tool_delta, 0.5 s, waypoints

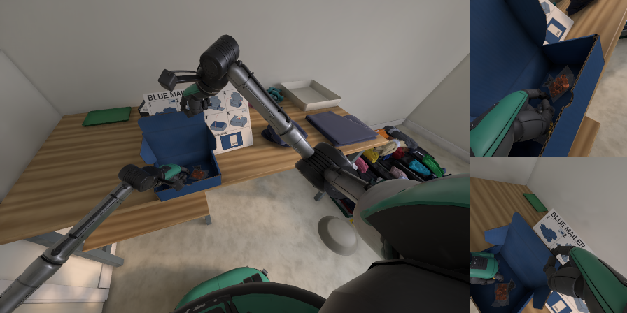R -106 285 405, -2 100 0, -64 -1 77, 0, tips 32 78 94, 28 111 121, 6 40 64, -10 38 59, -22 37 54. L -206 538 334, 0 100 1, -23 1 -97, 0, tips 33 -78 94, 29 -110 121, 5 -41 64, -10 -38 58, -22 -38 55. Base. Head -20 42. Camera 1328, 2 74 68, 100 -3 0

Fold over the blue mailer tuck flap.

R516454513498500499500t500500500i501499501m500500500r500500500l500500501 L498502509495499501500t501499500i499506502m500500500r500500500l499500500 B500500500
